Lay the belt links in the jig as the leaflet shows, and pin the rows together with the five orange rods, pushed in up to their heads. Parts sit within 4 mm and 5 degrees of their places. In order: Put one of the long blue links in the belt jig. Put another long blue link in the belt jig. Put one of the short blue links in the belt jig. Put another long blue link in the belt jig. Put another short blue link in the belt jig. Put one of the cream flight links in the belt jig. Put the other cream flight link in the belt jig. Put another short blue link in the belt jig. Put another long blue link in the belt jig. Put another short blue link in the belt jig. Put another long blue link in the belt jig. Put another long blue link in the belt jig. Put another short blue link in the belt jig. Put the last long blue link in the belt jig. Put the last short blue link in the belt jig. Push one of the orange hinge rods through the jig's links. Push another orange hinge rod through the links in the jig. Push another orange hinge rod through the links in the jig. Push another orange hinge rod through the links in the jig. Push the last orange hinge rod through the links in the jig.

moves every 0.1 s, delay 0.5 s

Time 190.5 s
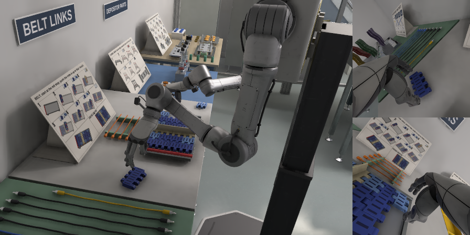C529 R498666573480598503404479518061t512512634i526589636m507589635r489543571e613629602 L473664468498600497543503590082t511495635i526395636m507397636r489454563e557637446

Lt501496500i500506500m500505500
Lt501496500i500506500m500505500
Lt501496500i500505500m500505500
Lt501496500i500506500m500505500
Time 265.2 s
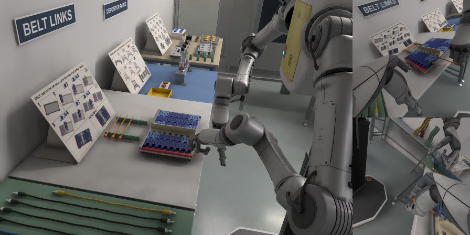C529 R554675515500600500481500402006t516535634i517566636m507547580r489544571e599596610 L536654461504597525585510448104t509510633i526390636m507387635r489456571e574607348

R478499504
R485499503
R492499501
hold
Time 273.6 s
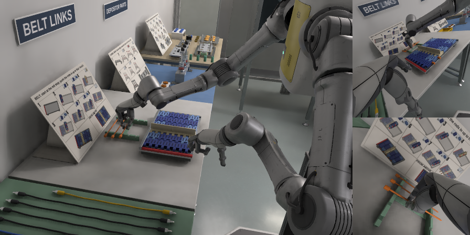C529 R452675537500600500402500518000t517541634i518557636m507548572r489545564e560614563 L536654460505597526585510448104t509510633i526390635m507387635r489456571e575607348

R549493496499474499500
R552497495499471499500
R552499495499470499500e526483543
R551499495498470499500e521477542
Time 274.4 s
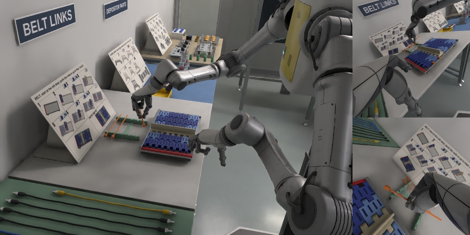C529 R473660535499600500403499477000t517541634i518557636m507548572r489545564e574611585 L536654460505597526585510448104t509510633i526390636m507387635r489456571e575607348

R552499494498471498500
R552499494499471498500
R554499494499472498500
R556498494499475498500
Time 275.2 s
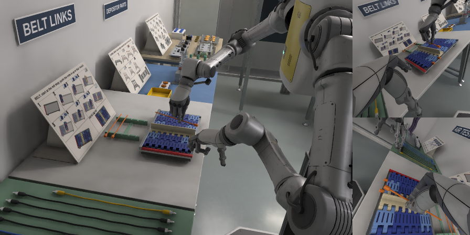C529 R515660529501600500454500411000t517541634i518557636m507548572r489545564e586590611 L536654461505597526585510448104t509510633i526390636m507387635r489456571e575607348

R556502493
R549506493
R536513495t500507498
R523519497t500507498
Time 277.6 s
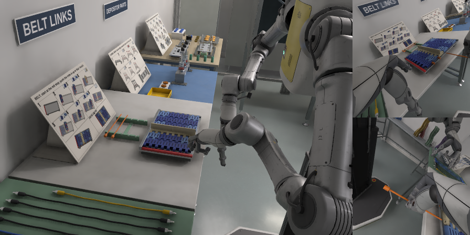C529 R567674523503600500479500402000t517541634i518557636m507548572r489545564e615593614 L536654461504597525585510448104t509510633i526390635m507387635r489456571e574607348

R499500499t500506498
R495501498499502501500t500506498
R493501498t500507498
R493500499t500507498
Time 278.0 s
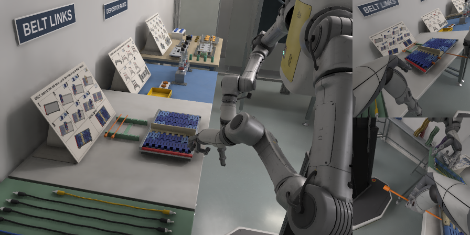C529 R567675522503600500479500402000t517541634i518557636m507548572r489545564e615594614 L536654461504597525585510448104t509510633i526390636m507387635r489456571e574607348

R494499500t500507498
R494499500t499506498
R495500501t499506498
R495500501t499507498
R496499501t499507498
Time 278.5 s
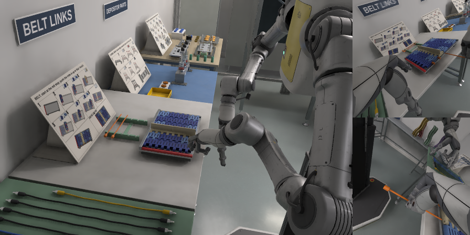C529 R565675522503600499477500403000t517541634i518557636m507548572r489545564e615594613 L536654461504597525585510448104t509510633i526390636m507387635r489456571e574607348

Rt499507498
Rt499507498
Rt499507498
Rt499507498
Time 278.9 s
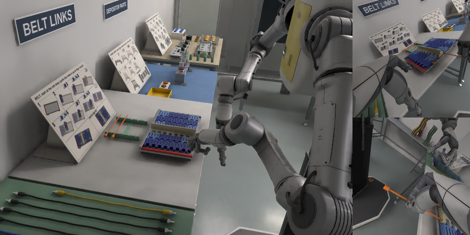C529 R561675523503600499477499403000t517541634i518557636m507548572r489545564e612594613 L536654461504597525585510448104t509510633i526390635m507387635r489456571e574607348

Rt499507498
Rt499507498
Rt499507498
Rt499507498
R501500500501501500500t499507498
Rt499507498
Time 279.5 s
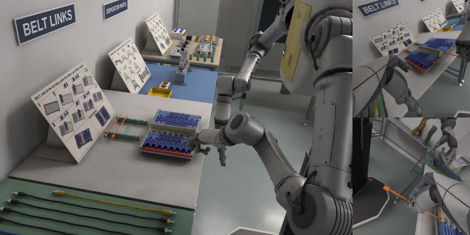C529 R560675523503600499477499403000t517541634i518557636m507548572r489545564e611594613 L536654461504597525585510448104t509510633i526390635m507387635r489456571e574607348

R496499501t499507498
R488499502t499507498
R481500503t499507498
R477500504t499507498
R476499504t499507498
R476499504t499507498
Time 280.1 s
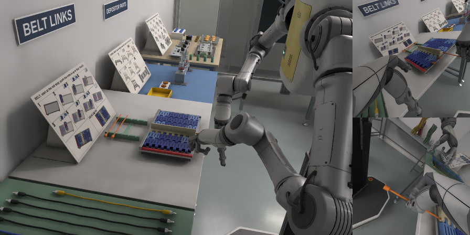C529 R560675523503600500476500403000t517541634i518557636m507548572r489545564e612594613 L536654461504597525585510448104t509510633i526390636m507387635r489456571e574607348

R476499504t499507498
R475499503t499507498
R476499503t499507498
R478499503t499507498
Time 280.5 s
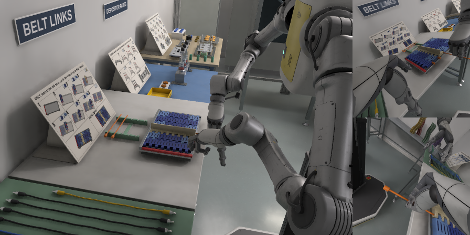C529 R552675525503600500477500403000t517541634i518557636m507548572r489545564e606594613 L536654461504597525585510448104t509510633i526390636m507387635r489456571e574607348

R482499504
hold
hold
hold
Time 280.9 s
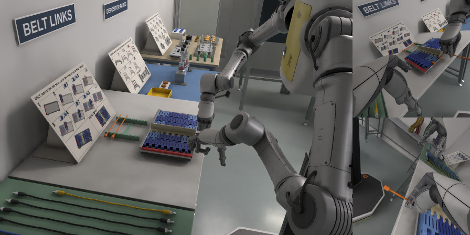C529 R541675526503600500477500403000t517541634i518557636m507548572r489545564e597592613 L536654461504597525585510448104t509510633i526390635m507387635r489456571e574607348

hold
hold
R488499502
R491500502
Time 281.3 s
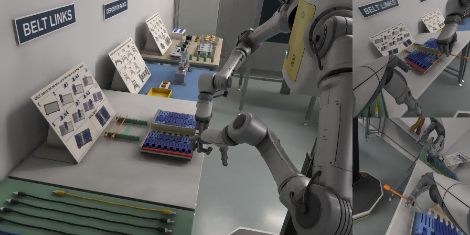C529 R540675527501600500478500402000t517541635i518556636m507548572r488544562e594591612 L538654460504597526585510448104t509510633i526390636m507387635r489456571e574607348

R495500501
R497500500
R499499500
R500499499
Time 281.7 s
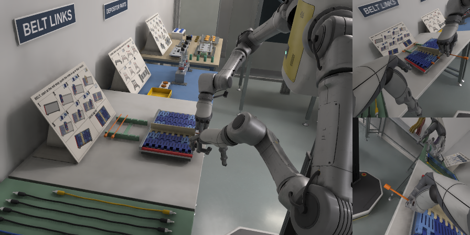C529 R540675526499600500479500402000t517541634i518556636m507548572r488544562e594591612 L537654460504597526585510448104t509510633i526390636m507387635r489456571e574607348

R500499500
R500499500
hold
hold
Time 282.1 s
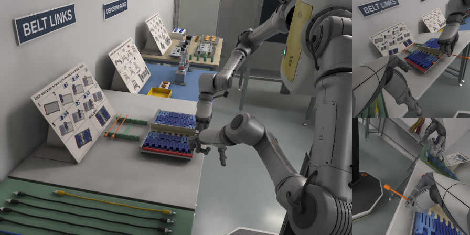C529 R540675526501600500478500403000t517541634i518556636m507548572r489544563e595592613 L536654461504597525585510448104t509510633i526390636m507387635r489456571e574607348

hold
R501499500500500500500
hold
hold
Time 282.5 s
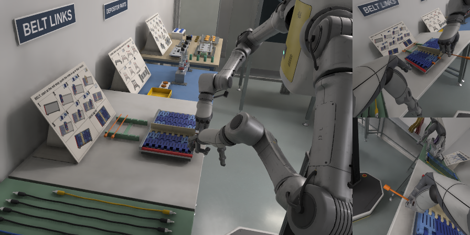C529 R540675526502600500477500403000t517541634i518556636m507548572r489544563e595592613 L536654461504597525585510448104t509510633i526390635m507387635r489456571e574607348

hold
R501499500500500500500
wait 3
Rt501504499i501496499
Rt500501500i500499500
Rt500499500i500501500
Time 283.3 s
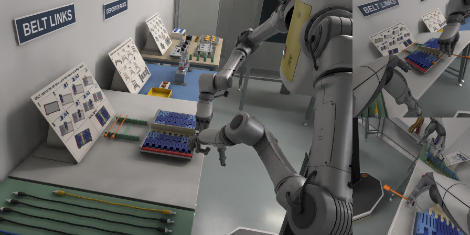C529 R541675527502600500477500403000t517541634i518556636m507548572r489544564e596591613 L536654461504597525585510448104t509510633i526390636m507387635r489456571e574607348

hold
Rt500499500
Ri500503500
Rt500498499i499507500
Rt499494499i498515499m500499503r500500502
Ri498516499m500499505r500500503
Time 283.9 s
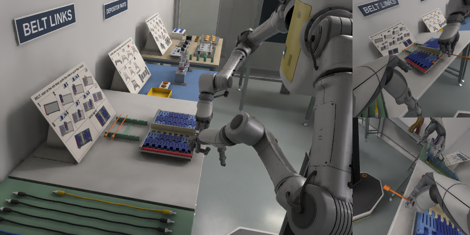C529 R541675527502600500477500403000t517539635i518556636m507548572r489544564e596591613 L536654461504597525585510448104t509510633i526390636m507387635r489456571e574607348

Rt500497500i499507500m500500502r500499504
R502498499t500501500i500500501m500500502r500499505
R506493498500501499500m500500502r500500505
R513488497500503499500r500500507
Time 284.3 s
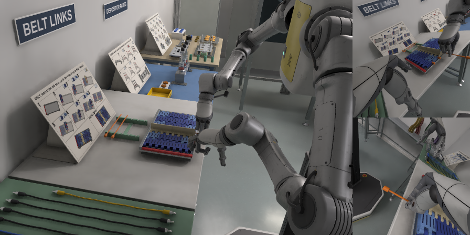C529 R541675527502600499477500403000t516538635i518558636m507548572r489544564e596591613 L536654461504597525585510448104t509510633i526390636m507387635r489456571e574607348

R526488498501505500500m500500502r500500502
R536492500501506501500i500499500m500500502
R543495500500507501500m500500502
R545496500500507501500m500500502r500500499
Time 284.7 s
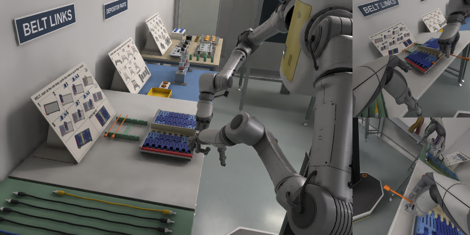C529 R541675526502600499477500403008t516534634i517568636m507547575r489543569e596591613 L536654461504597525585510448104t509510633i526390635m507387635r489456571e574607348

R539499500500507501500
R529503499500505501500
R515509499501503500500
R504513499
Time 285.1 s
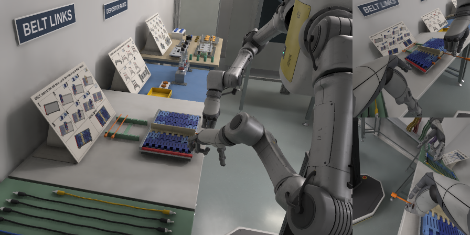C529 R552671526502600500470501405006t516535634i517567636m507547578r489543572e611592615 L536654461505597526585510448104t509510633i526390636m507387635r489456571e575607348

R492510501
R482503503
R476499504
R474499504
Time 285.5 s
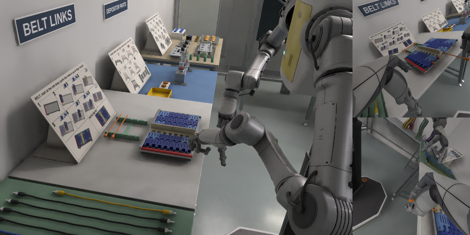C529 R566670526501600500462500407006t516535634i517566636m507547580r489543571e625593614 L536654461504597526585510448104t509510633i526390635m507387635r489456571e574607348

R474499504
R473499505
R473499505
R474500505
